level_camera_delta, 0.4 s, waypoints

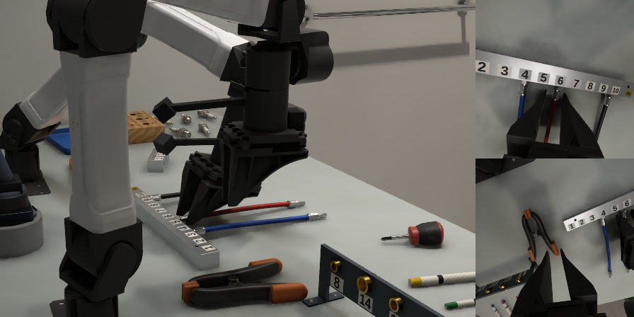R -3 358 983, -2 100 -1, -30 0 95, 21. L -71 452 1153, -29 96 -3, -49 -13 86, 30. Camera 1278, 1 30 95, 100 -2 0

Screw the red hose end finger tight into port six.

R500500500500500500501 L500501500500500500489
